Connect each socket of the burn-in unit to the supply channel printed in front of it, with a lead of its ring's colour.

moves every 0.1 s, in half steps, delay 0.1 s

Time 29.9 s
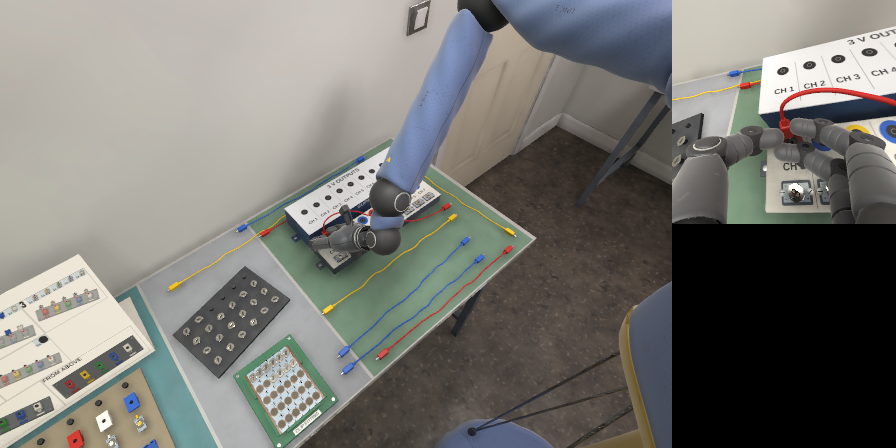C552 R485715403446567551581527552000t500488660i515516662m485499656e574579442

hold
R502498496
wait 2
R500498498
hold
R502498498
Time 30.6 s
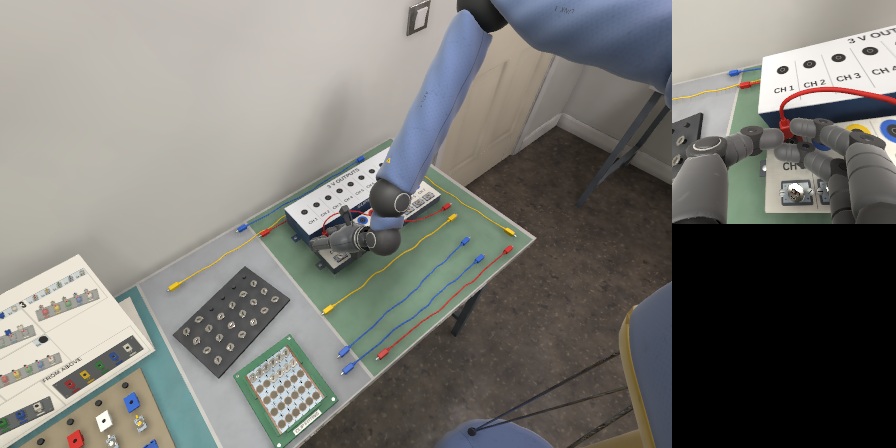C552 R485715403446567551581527552000t500488660i515516662m485499656e574579442

hold
hold
R500496496
hold
hold
R502498498
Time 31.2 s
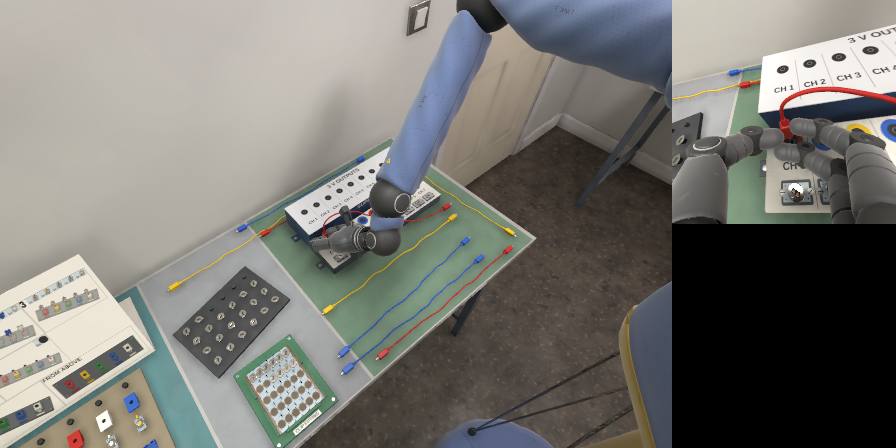C552 R485715403446567551581527552000t500488660i515516662m485499656e574579442

hold
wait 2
R500498498
hold
R502498496
R502498496
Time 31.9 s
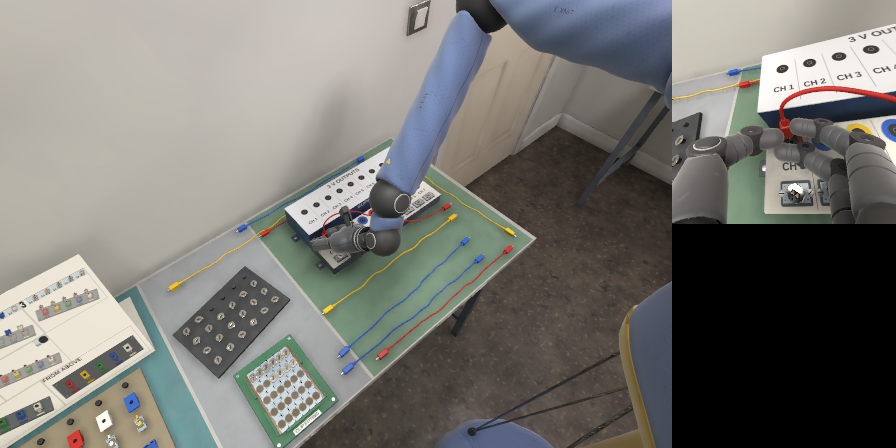C552 R485716403446567551581527552000t500488660i515516662m485499656e574579441

R502498498t500520486i500474484m500492495
hold
hold
hold
R500498498
